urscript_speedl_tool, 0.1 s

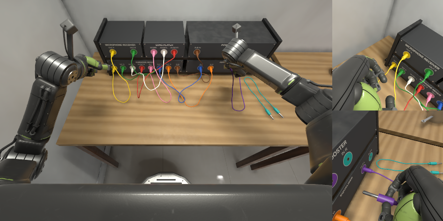R 313 483 535, -13 86 49, 99 16 -1, 1, tips 18 34 107, 19 55 108, 7 45 62, -10 44 55, -22 42 50. L -237 372 434, 52 66 54, 81 -18 -57, 15, tips 17 -26 107, 17 -68 108, 6 -44 74, -10 -40 66, -21 -39 59. Base. Head 0 58. Camera 639, 0 85 52, 100 0 0

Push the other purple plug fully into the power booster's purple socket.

speedl(in_tool([0.038, -0.010, 0.014, 0.00, 0.00, 0.00]), a=5) # right
rq_move(255) # right
set_thumb([0.000, 0.000, 0.000]) # right
set_index([0.000, 0.000, 0.000]) # right
set_middle([0.000, 0.000, 0.000]) # right
set_ring([0.000, 0.000, 0.000]) # right
set_little([0.000, 0.000, 0.000]) # right
speedl(in_tool([0.000, 0.000, 0.000, 0.00, 0.00, 0.00]), a=5) # left
rq_move(215) # left
set_thumb([0.000, 0.000, 0.000]) # left
set_index([0.000, 0.000, 0.000]) # left
set_middle([0.000, 0.000, 0.000]) # left
set_ring([0.000, 0.000, 0.000]) # left
set_little([0.000, 0.000, 0.000]) # left
set_base([0.000, 0.000, 0.00])
set_head([0.00, 0.00])
